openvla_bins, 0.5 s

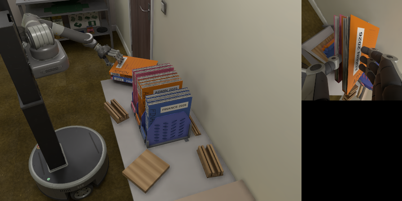R -258 -293 1947, 77 58 25, 58 -50 -64, 50, tips 0 -38 176, 30 35 178, 0 35 178, -30 35 178. Base. Camera 1181, 1 -74 -67

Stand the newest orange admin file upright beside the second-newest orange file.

128 128 128 128 128 128 61 128 130 128 128 121 128 128 120 128 128 120 128 128 128 128
